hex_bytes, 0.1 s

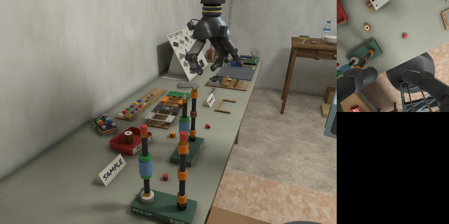R 132 246 830, 0 100 1, 82 -1 58, 39, tips 0 -37 161, 30 124 157, 0 25 160, -30 124 157. Camera 499, 0 43 90, 100 0 0

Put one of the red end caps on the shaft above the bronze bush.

82E84D83D7FB7FF8E8CC58008187FF800800800800800800800800800
